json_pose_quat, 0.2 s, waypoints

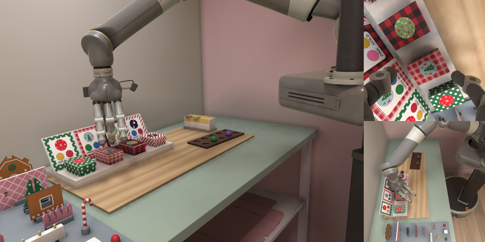R 435 589 127, 2 0 -100, -100 0 -2, 90, tips 0 -58 176, 30 125 157, 0 56 178, -30 122 159. Base. Camera -497 637 371, 93 -29 -24, -31 -95 -5
{"arm": {"position": [0.435, 0.589, 0.127], "rotation": [0.006, -0.705, 0.709, -0.007], "gripper": 0.090, "thumb": [0.000, -0.058, 0.176], "index": [0.030, 0.125, 0.157], "middle": [0.000, 0.056, 0.178], "ring": [-0.030, 0.122, 0.159]}, "base": [0.000, 0.000, 0.000]}

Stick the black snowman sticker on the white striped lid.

{"arm": {"position": [0.429, 0.602, 0.117], "rotation": [0.003, -0.810, 0.586, -0.001], "gripper": 0.091, "ring": [-0.030, 0.126, 0.156]}}
